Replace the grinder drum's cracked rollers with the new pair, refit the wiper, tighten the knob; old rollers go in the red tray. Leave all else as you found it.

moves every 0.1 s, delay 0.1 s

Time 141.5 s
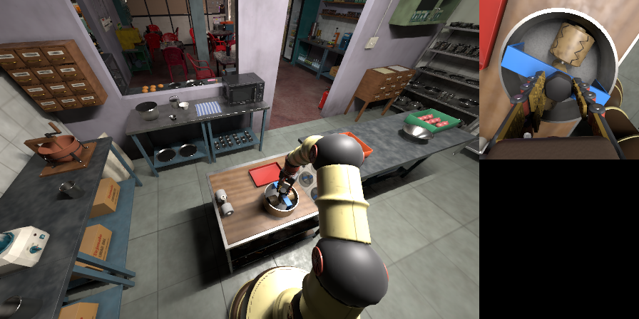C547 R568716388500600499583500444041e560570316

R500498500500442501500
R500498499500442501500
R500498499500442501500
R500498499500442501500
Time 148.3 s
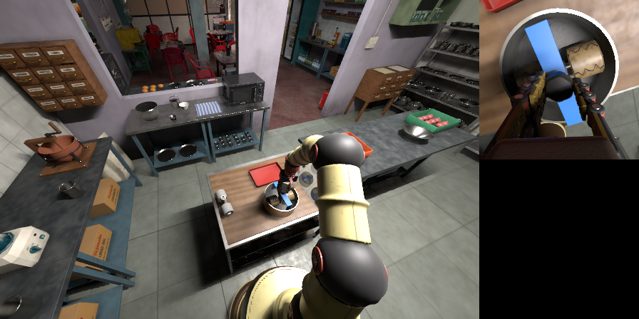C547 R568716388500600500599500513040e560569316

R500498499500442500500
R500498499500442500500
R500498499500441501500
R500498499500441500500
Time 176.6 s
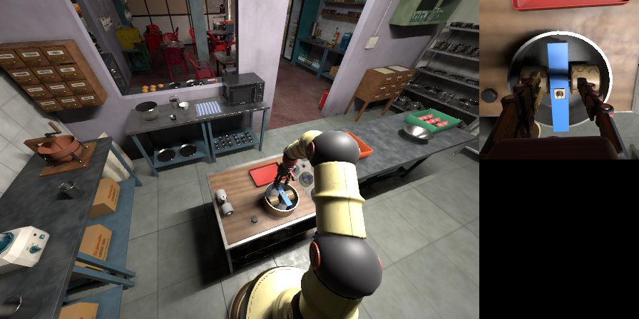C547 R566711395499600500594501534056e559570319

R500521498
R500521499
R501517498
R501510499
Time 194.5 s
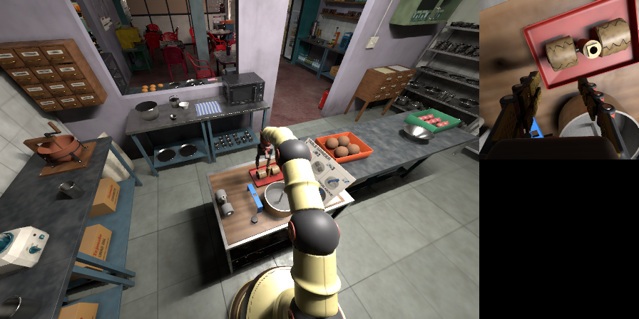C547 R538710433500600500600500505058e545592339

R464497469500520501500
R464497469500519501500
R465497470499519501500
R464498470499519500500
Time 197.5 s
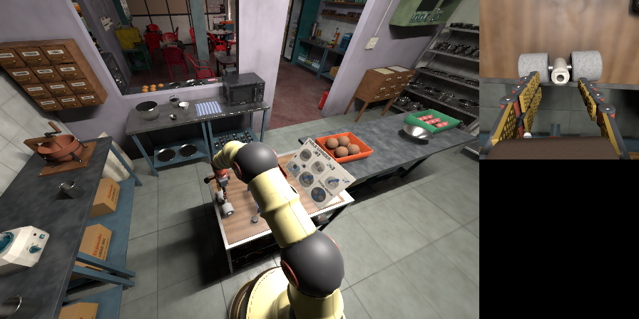C547 R475716383500600499543500410058e513575315

R502520497
R501524498
R501524498
R501520499
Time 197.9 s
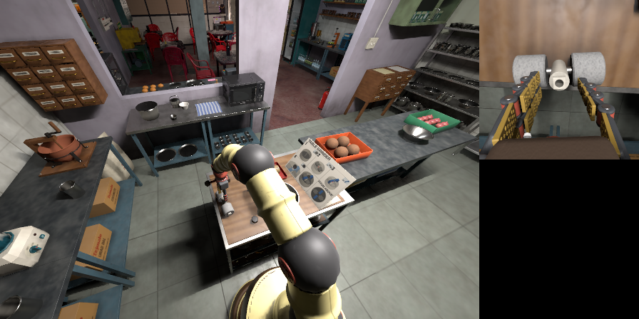C547 R476725382500600499543499410051e511581318

R502513499
R502508498
R501502499
hold
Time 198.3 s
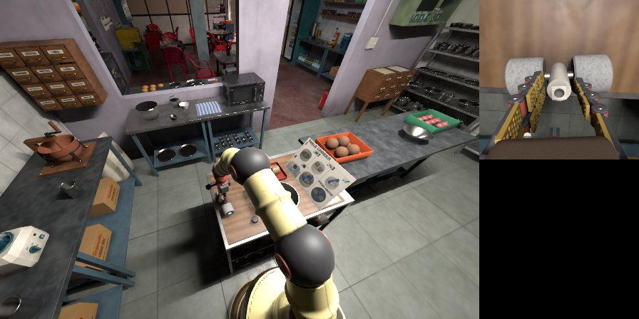C547 R476731382500600499543499410046e511584320

hold
R501498499500500500460
R501498499500500500460
R501498499500500500460
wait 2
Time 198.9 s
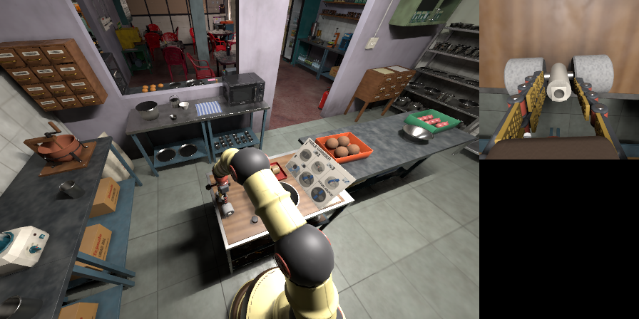C547 R476731382500600499543499410045e511584320

R501498499501500501460
R501498499501500501465
hold
R501498500500500500500
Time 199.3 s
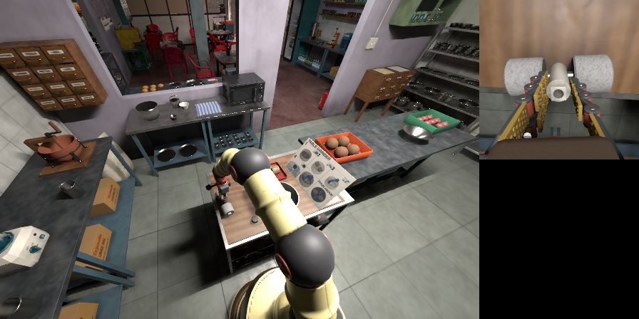C547 R476731382499600500543500410032e511584320

hold
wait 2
R501489499
R501478500
R500458500
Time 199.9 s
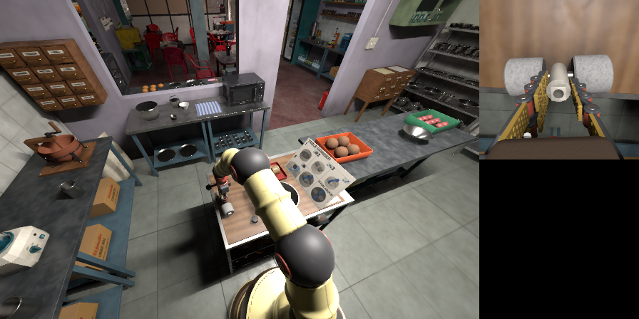C547 R476731382500600499543500410032e511584320

R500441500
R501429499
R502430499
R506434502500497500500
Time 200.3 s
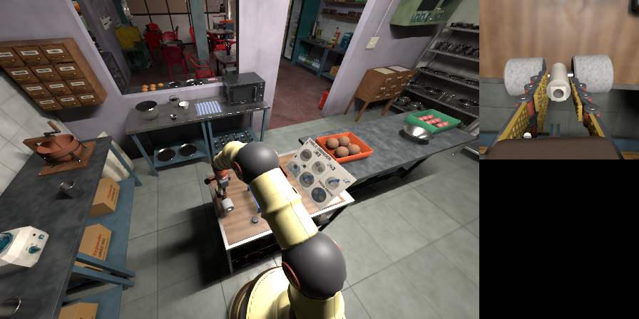C547 R476713381500600499543500410032e515572312

R513441502500494500500
R524452503500489500500
R534464502501485500500
R542479501500483500500
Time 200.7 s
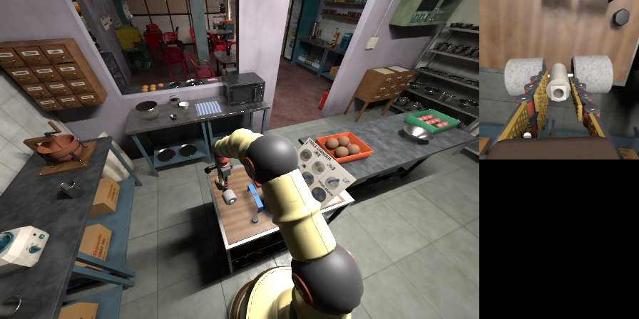C547 R481691382500600499551500414032e522561305

R545488501500482500500
R546493501500481500500
R545494502501480500500
R545493501500480499500
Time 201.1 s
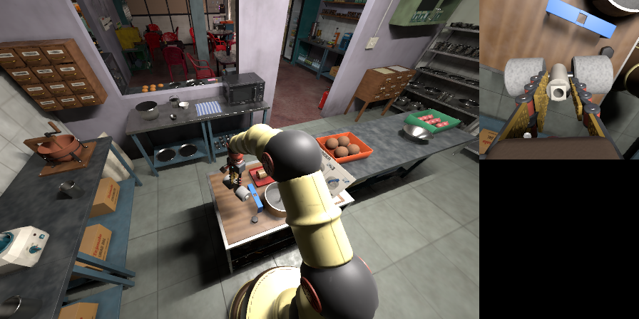C547 R498688383499600499572500430032e530557302

R545494500500481499500
R545493501500481500500
R545494501500481500500
R546494501500481499500
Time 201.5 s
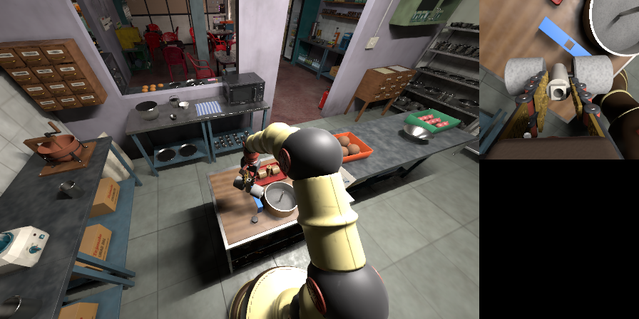C547 R516688384499600500589501454032e538555301

R546494501501481499500
R545494501500481500500
R545494501500481500500
R545495501500480500500
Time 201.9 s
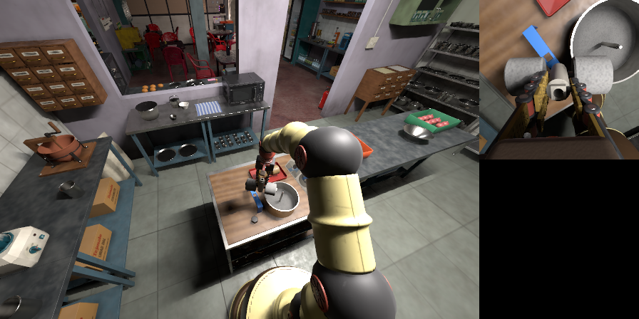C547 R535688385499600500598501481032e545555301

R545494501500480499500
R545494500500481499500
R544494501500482499500
R539494501500484500500
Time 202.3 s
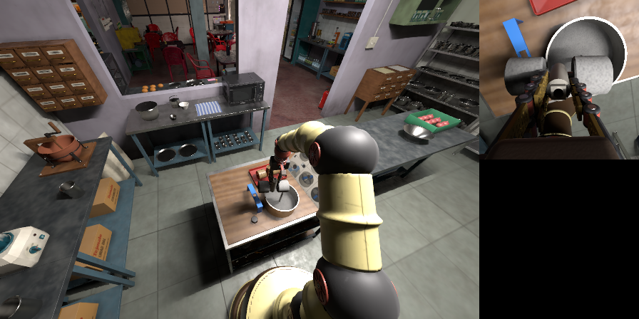C547 R553688386499600500599501510032e552555302

R533495500500486500500
R525500500501489500500
R517505500501492499500
R508507499
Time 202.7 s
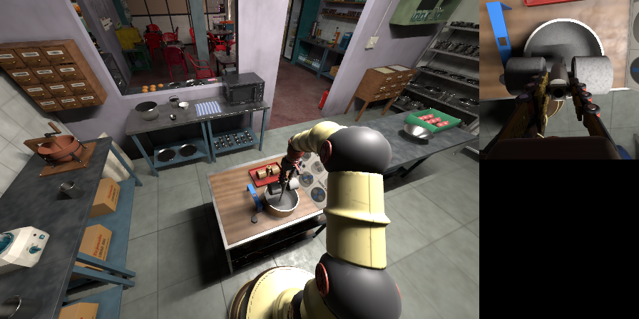C547 R567689387499600500595501531032e557556303

R502505499
R499501499
hold
hold
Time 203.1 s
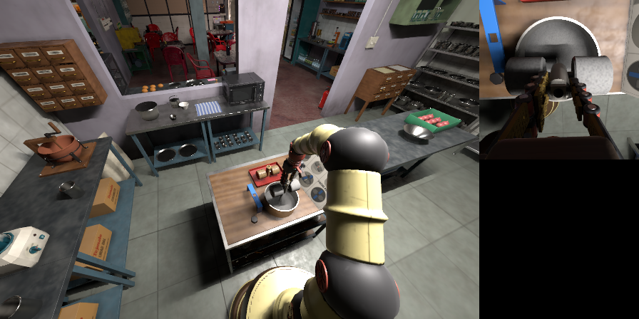C547 R569694387500600500594500534032e559558305

R500493498
hold
hold
R499494499
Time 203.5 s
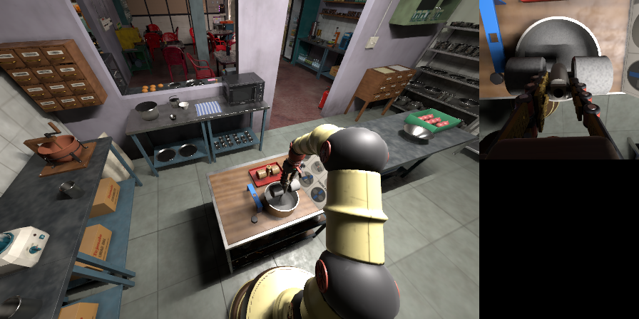C547 R569693387500600500594500534032e559558305

hold
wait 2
R500495498
R500496499500499500500
R500497499500498500500
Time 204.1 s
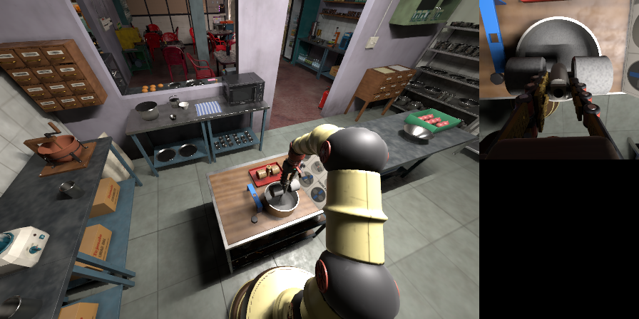C547 R569694387500600500594500534032e558558305

R500498499
R500499499500499500500
R500499498
R500498499
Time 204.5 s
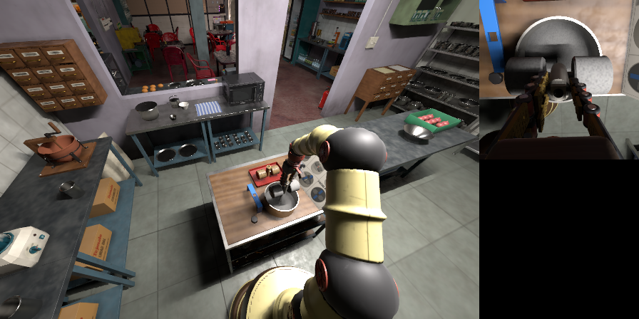C547 R569695387500600500593500536032e559559306

R500499499
R500499499
R500499499
R500498499
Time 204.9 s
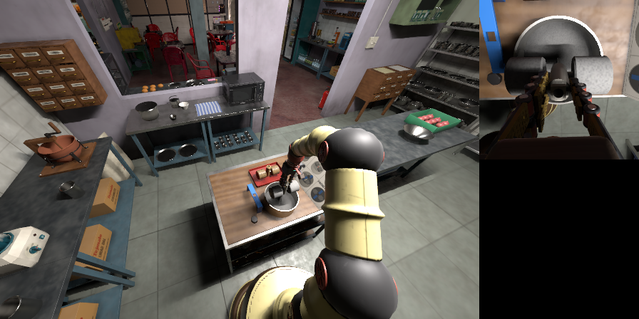C547 R569697387500600500593500536032e559560307

hold
hold
hold
R499497498
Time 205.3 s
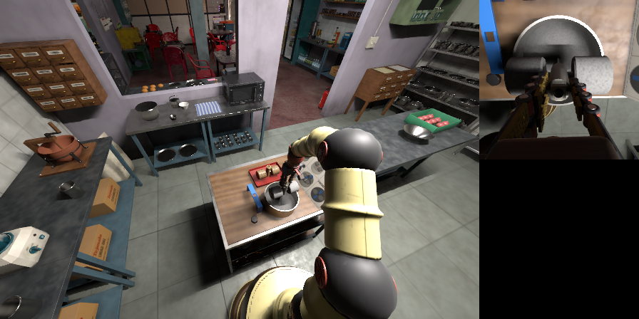C547 R569698387500600500593500536032e559560307

R499503498
R500511498
R500516499
R500520499
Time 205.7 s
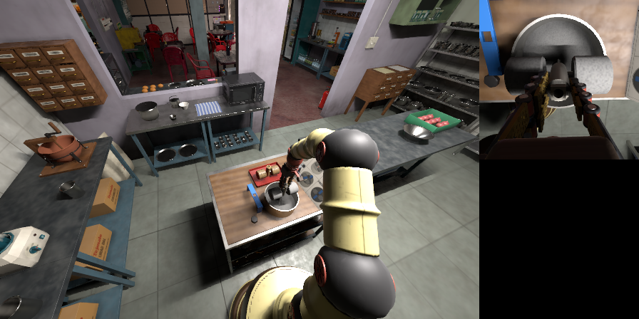C547 R569703387500600500593500536032e559562309

R500523498
R500523499
R500523498
R500520499
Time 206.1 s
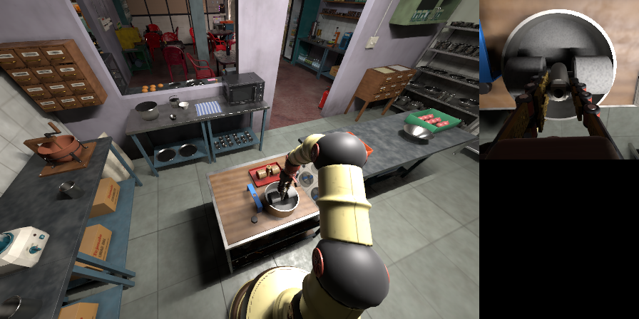C547 R568715387500600500593500536032e560568314

R500519498
R500512499
R500506498
R500501499
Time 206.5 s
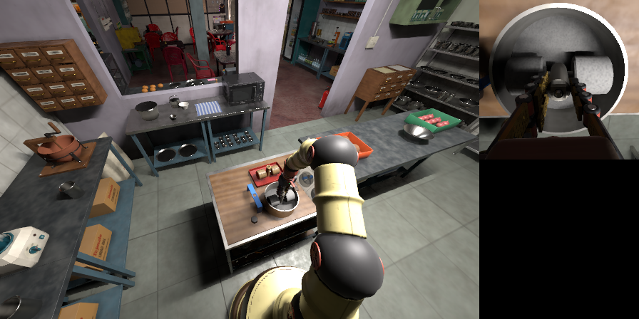C547 R569724387500600500593500536032e560574319

R500505498500500501518
R500503499
hold
hold
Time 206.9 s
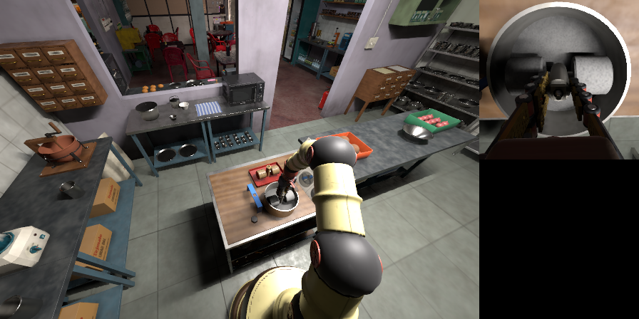C547 R569726388499600500593500536032e561575321

hold
hold
hold
hold
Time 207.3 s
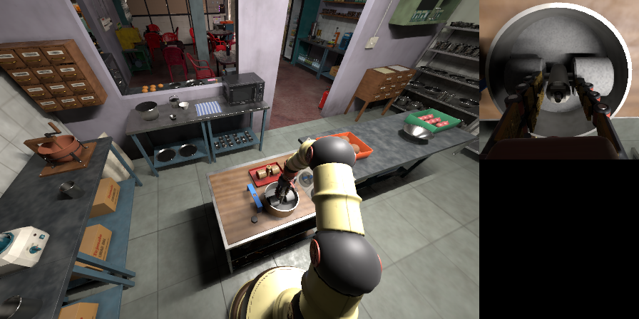C547 R569727388499600500593501536050e561576321

hold
hold
hold
R500490499
R500480499
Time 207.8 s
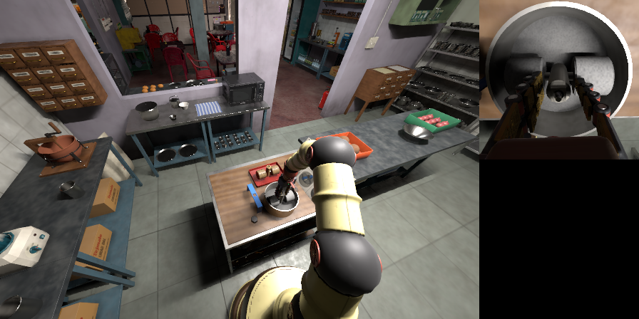C547 R569726388499600500593501536050e561576321

R500466499
R499460498500500500508
R495461501
R488471502
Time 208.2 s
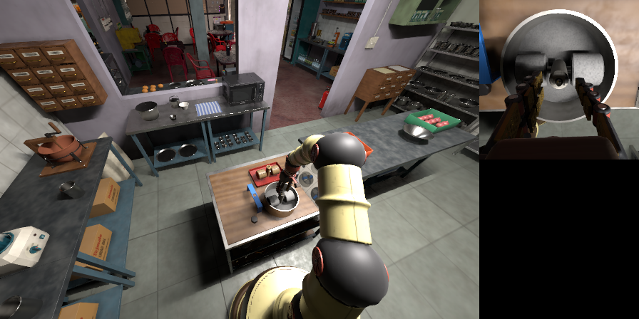C547 R568713388499600501593501536050e560569316

R474485506
R461497509
R452505510499501500500
R448506511500501500500
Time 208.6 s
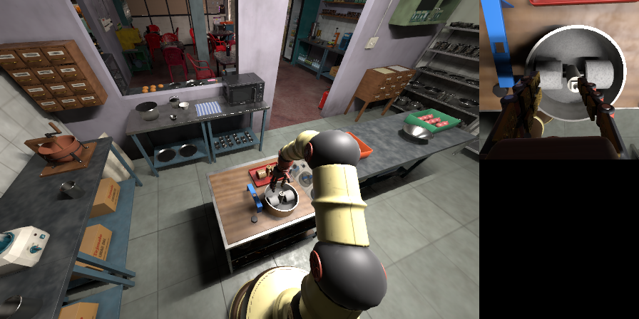C547 R553709391500600500594501535058e552567315

R446506511
R447507511
R451509510500501501500
R457513510
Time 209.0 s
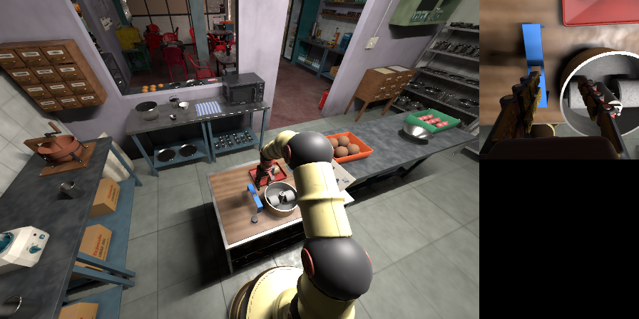C547 R534712395500600499594500535058e544570319

R470518507
R483521503501500501500
R494518500
R499512499
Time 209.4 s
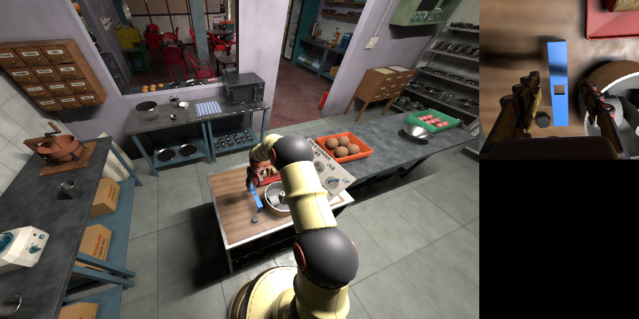C547 R523720398500600499594500534058e538576323

R501504499
hold
hold
hold
hold
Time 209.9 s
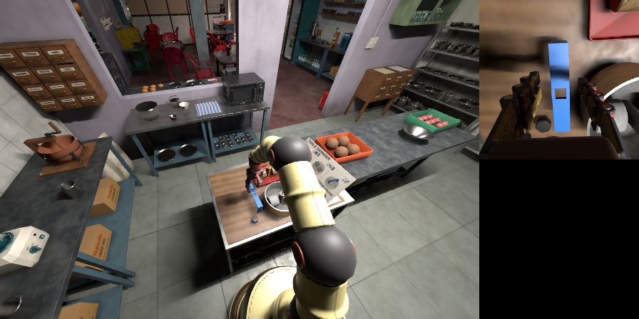C547 R523723398500600500594501534058e537578325

R502499499
hold
hold
hold
R502505499
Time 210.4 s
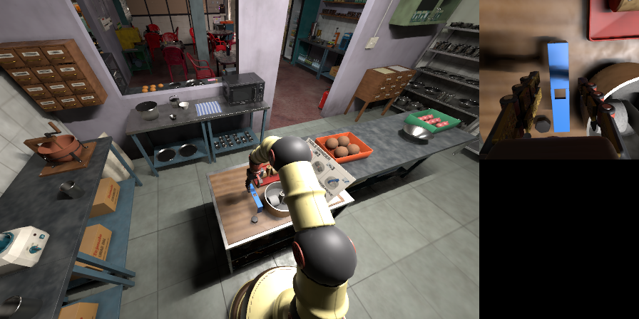C547 R523723398499600500594501534058e537578325

R502513499500500500490
R502520499
R501521499
R501517498
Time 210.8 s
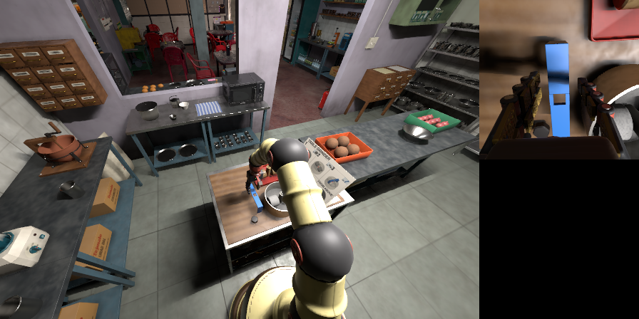C547 R523730398500600499594501534051e536583328

R501511498
R501503499
hold
hold
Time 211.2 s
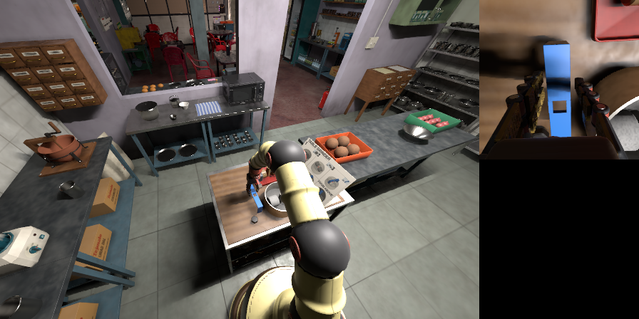C547 R523734398500600500594500534048e536585329

R501498499500500500460
R501499499500500500460
R500498499500500500460
R501498499
hold
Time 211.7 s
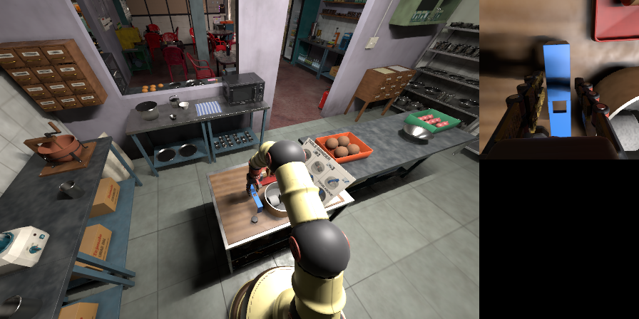C547 R523734398500600499594500534047e536585329

R501498499500500500460
R501498499500500500465
hold
hold
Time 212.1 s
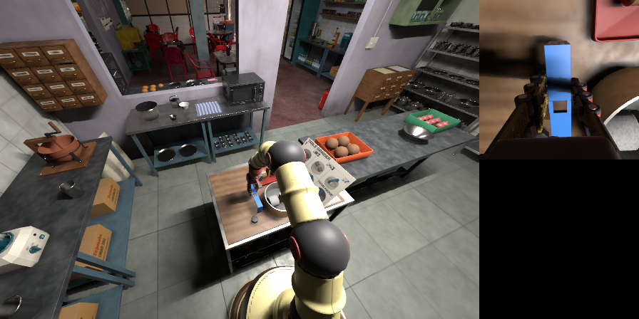C547 R523734398500600499594500534033e536585329

hold
hold
hold
R501490499
R501479499
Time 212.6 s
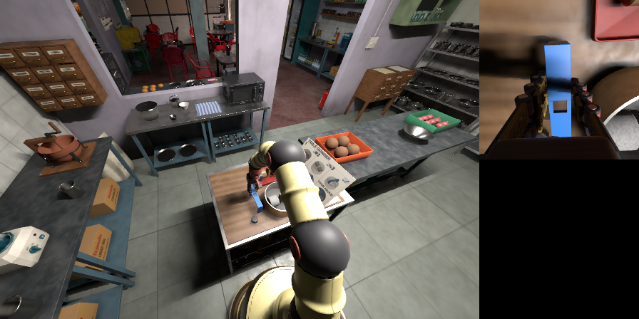C547 R523734398500600499594500534032e536585329

R501463500
R501451499
R502443499
R504444498500500500500
